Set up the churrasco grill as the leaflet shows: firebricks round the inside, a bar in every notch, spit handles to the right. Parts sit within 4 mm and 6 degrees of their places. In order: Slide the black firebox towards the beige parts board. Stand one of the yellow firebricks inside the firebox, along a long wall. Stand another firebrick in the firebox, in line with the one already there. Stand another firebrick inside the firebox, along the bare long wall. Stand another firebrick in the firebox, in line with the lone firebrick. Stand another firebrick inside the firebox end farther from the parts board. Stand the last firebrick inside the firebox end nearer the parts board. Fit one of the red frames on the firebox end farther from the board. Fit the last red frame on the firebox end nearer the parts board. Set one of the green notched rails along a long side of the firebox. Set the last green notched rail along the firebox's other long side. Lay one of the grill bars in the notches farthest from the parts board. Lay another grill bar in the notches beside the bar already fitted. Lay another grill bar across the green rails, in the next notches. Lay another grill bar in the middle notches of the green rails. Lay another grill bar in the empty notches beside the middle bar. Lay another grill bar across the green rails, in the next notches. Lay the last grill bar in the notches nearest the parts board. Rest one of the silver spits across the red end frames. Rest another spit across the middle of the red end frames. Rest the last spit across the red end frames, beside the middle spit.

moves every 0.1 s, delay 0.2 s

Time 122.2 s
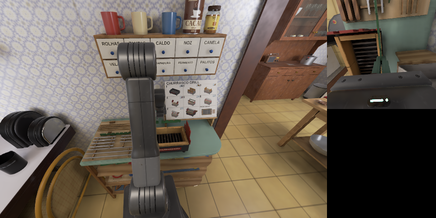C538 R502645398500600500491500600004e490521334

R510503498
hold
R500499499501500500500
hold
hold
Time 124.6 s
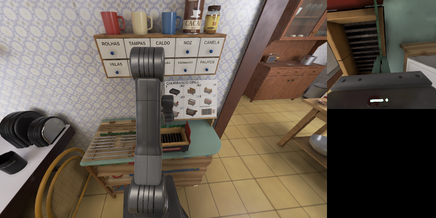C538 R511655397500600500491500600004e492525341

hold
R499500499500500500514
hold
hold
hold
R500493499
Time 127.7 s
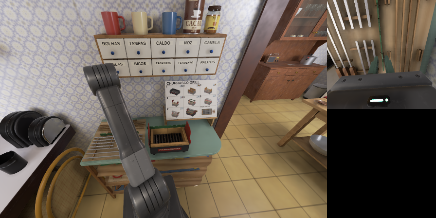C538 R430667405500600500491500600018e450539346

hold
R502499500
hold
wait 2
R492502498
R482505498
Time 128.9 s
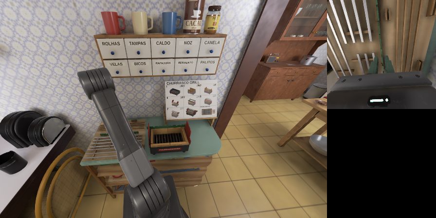C538 R416673403500600500491500600018e441544347

R496520499
R501516499
R501511499
R501505500
hold
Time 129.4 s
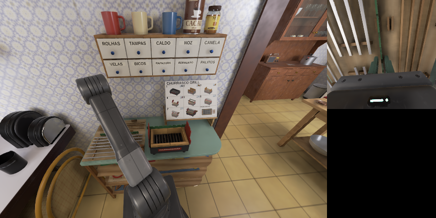C538 R412682403500600500491500600018e436551350

R501499499
R501499499500500500482
hold
hold
hold
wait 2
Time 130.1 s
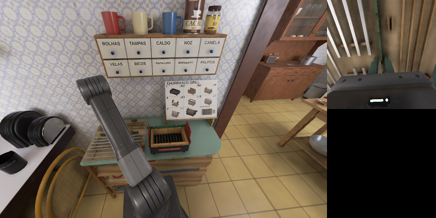C538 R413682403500600500491500600012e436551350

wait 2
R501487499
R503474499
R508460497
R515451496
R522449494
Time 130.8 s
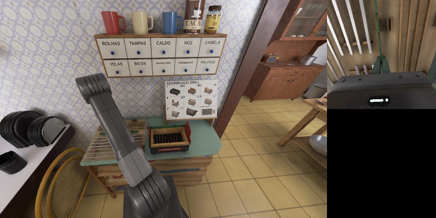C538 R413675403500600500491500600004e440545346

R527452491
R531456489
R535459487
R538462485
R539464483
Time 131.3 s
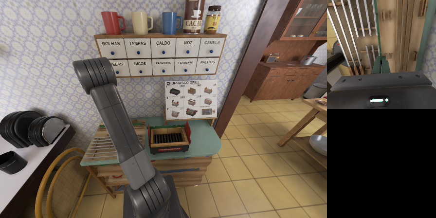C538 R427650399500600500491500600004e456527333

R541467481
R542470480
R543472479
R544475478
R546478478
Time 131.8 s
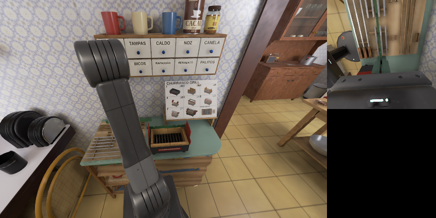C538 R449632389500600500491500600004e473516317

R547480477
R547484477
R548487477
R549492478
R550497479
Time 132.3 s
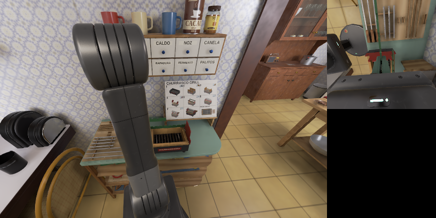C538 R474621377500600500491500600004e486510299

R551504481
R550510483
R546521487
R541531491
R531541495
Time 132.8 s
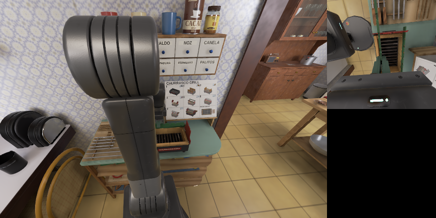C538 R501623367499600500491500600004e490510294

R521545498
R511539499
R504527500
R501514499
hold
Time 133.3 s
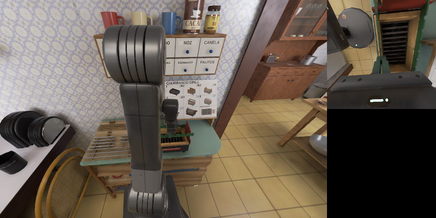C538 R514645364500600500491500600004e493513313

hold
hold
hold
R499499500
R498500500
hold
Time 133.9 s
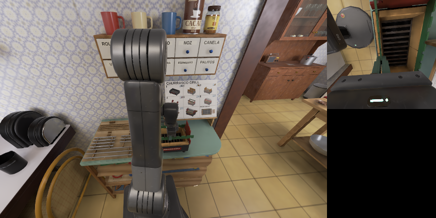C538 R514646365500600500491500600004e493513314

hold
hold
R500504500
R500508500
R500509499
R500508499
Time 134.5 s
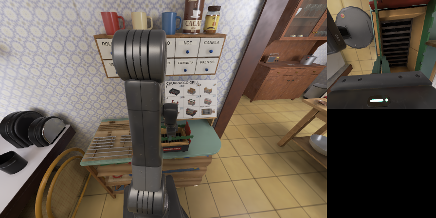C538 R513649365500600500491500600004e493514316

R500508499
R500508499
R499507500
R499506500
R500504499
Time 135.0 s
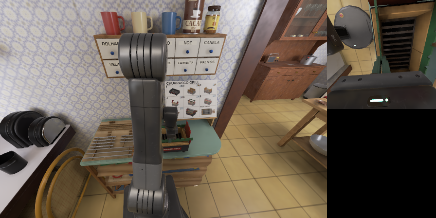C538 R513654365500600500491500600004e493516322

hold
hold
hold
R499500500500500500514
hold
hold
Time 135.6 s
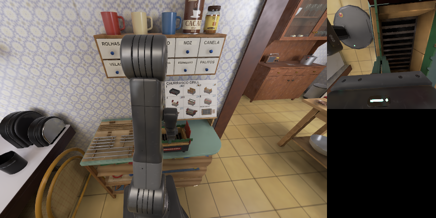C538 R513655365500600500491500600004e493516323

hold
hold
R500500499
R500493499
R500482499
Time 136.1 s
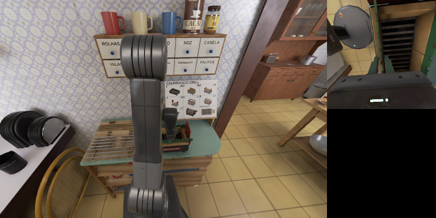C538 R513655365500600500491500600018e493516323

R494471501
R484464505
R473463509
R464468513
R457476516
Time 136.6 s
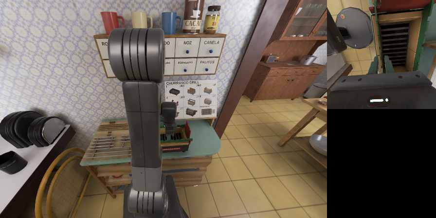C538 R509641366500600500491500600018e490512308

R454484519
R452491520
R451497521
R451504522
R453511522
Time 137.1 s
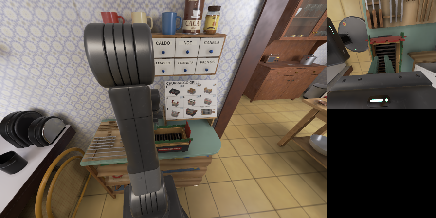C538 R484631376501600500491500600018e484512308

R454517522
R456522521
R459528520
R462532519
R465537518
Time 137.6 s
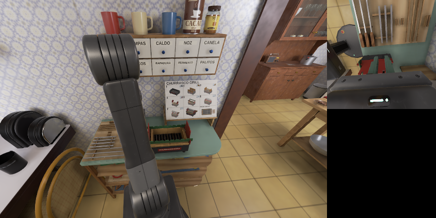C538 R457641389501600500491500600018e471518324

R469541516
R475544513
R480547511
R486543507
R493533503
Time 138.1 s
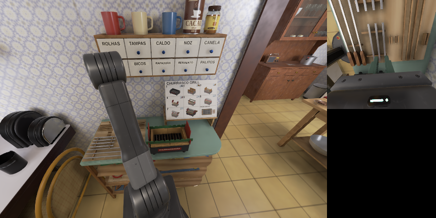C538 R441664397501600500491501600018e456532342

R499520501
R501508500
hold
R501500499
hold
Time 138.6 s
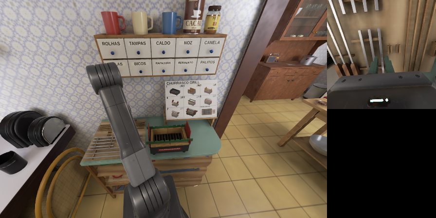C538 R439673398501600500491500600018e452538347

hold
hold
R501499499
hold
R501499499
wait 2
R501510499
R502520500
R501520500
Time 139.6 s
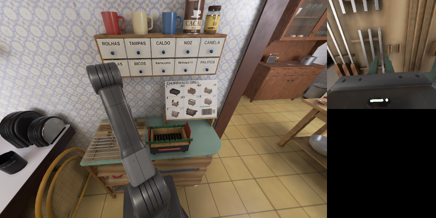C538 R439675398500600500491500600018e451539349

R501514499
R501507499
hold
hold
R500499499500499501482
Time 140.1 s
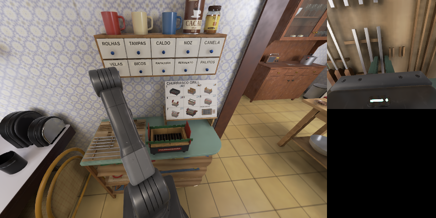C538 R440682398501600500491500600018e449544352

hold
R501499500500500500500
hold
hold
R500499499
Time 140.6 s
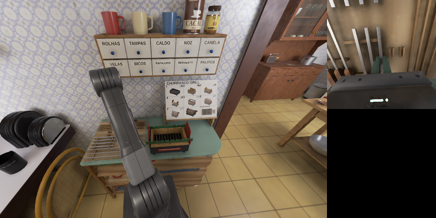C538 R439682398500600500490500600007e449544352

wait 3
R502487499
R504474500500498500500
R511462501500493500500
R517455502500489500500
R523452501500486500500
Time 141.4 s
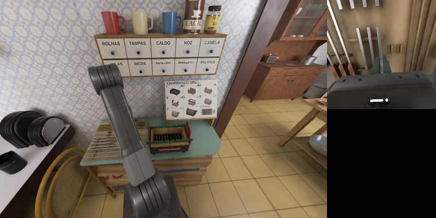C538 R443670399500600500483500599007e454537347

R528454501500483500500
R532458500500482500500
R534462500500482499500
R536466499500482499500
R538470497500482500500
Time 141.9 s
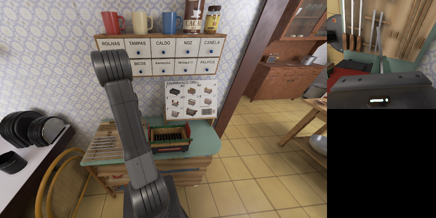C538 R457648399500600500455500589007e468524335

R540474496500482500500
R541477495500482499500
R541482494500482499500
R542486493500481500500
R543489492500481500500
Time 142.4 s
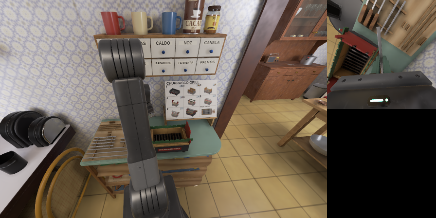C538 R479635398500600500427500569007e480518326

R544492491500482499500
R545497490500482499500
R546500489500482499500
R546504488500482499500
R546508488500481499500
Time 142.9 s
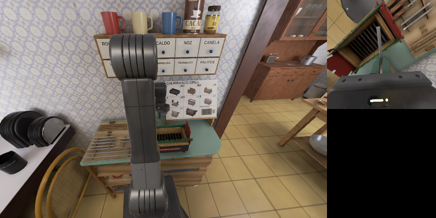C538 R506632392500600500407500536007e489516322

R546513488500481499500
R545518487500482500500
R544522486500483500500
R541525486500484499500
R530523490500487499500
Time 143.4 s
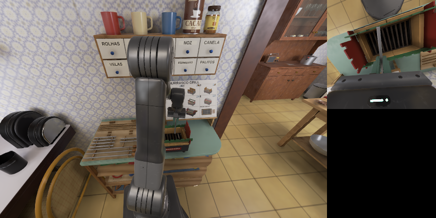C538 R529640386499600500400499505007e499518326

R517518494500492499500
R507510496
R501502498500499499500
R499499499
hold
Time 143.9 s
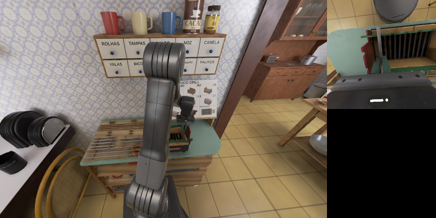C538 R538648383500600500400500491007e505521331

hold
hold
hold
R498499499
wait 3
R499504500
R499509500
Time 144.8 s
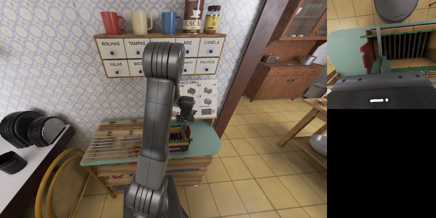C538 R538648383500600500400500491007e504521331

R499510499
R499508499
R499504499
hold
hold
